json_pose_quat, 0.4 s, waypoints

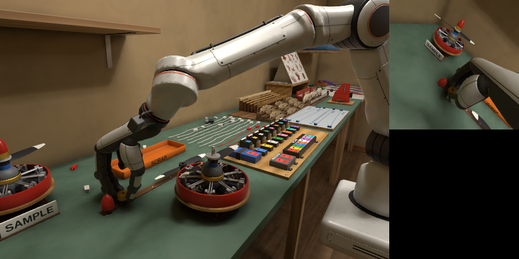R 556 518 22, 0 0 -100, 97 25 0, 19, tips 21 46 176, 33 87 177, 9 87 177, -15 61 80, -31 59 72. Base. Camera 111 821 334, 59 -76 -29, -79 -62 1
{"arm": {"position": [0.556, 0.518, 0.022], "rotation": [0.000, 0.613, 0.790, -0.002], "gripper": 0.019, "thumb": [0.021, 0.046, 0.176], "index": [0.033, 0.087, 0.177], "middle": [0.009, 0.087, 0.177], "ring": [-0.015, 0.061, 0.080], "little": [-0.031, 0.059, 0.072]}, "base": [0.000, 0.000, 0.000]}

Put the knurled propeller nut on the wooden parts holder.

{"arm": {"position": [0.556, 0.517, 0.020], "rotation": [0.000, 0.613, 0.790, -0.004], "thumb": [0.021, 0.045, 0.176], "index": [0.033, 0.088, 0.177], "middle": [0.009, 0.088, 0.177], "little": [-0.030, 0.059, 0.073]}}
